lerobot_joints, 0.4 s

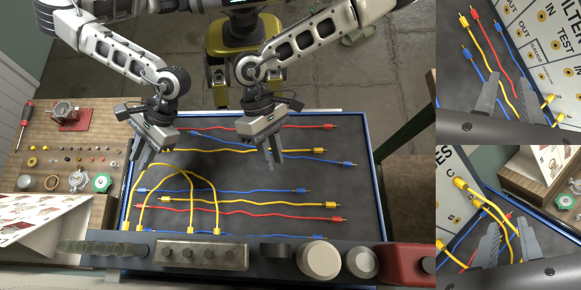R joints 128 38 -122 108 70 -92 -69, 519 -277 167, 52 -55 -66, -73 -68 -1, 25. L joints 123 9 -112 93 77 -77 -49, 545 28 165, 68 18 -71, 59 -72 37, 25. Torso joints 428. Base. Camera 735 -30 748, -38 -10 -92, 4 99 -12
{"right_j1.pos": 128.3, "right_j2.pos": 38.2, "right_j3.pos": -122.1, "right_j4.pos": 108.3, "right_j5.pos": 69.8, "right_j6.pos": -91.9, "right_j7.pos": -69.0, "right_grip.pos": 22, "left_j1.pos": 123.4, "left_j2.pos": 9.4, "left_j3.pos": -112.4, "left_j4.pos": 92.7, "left_j5.pos": 77.5, "left_j6.pos": -77.4, "left_j7.pos": -49.1, "left_grip.pos": 22, "t1.pos": 428.0, "forward.pos": 0.0, "left.pos": 0.0, "turn_left.pos": 0.0}

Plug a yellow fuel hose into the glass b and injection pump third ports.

{"right_j1.pos": 126.9, "right_j2.pos": 30.7, "right_j3.pos": -120.6, "right_j4.pos": 108.3, "right_j5.pos": 83.3, "right_j6.pos": -106.5, "right_j7.pos": -46.7, "right_grip.pos": 51, "left_j1.pos": 126.6, "left_j2.pos": 14.4, "left_j3.pos": -116.4, "left_j4.pos": 99.5, "left_j5.pos": 87.3, "left_j6.pos": -93.7, "left_j7.pos": -40.5, "left_grip.pos": 54, "t1.pos": 427.5, "forward.pos": 0.1, "left.pos": 0.0, "turn_left.pos": 0.0}
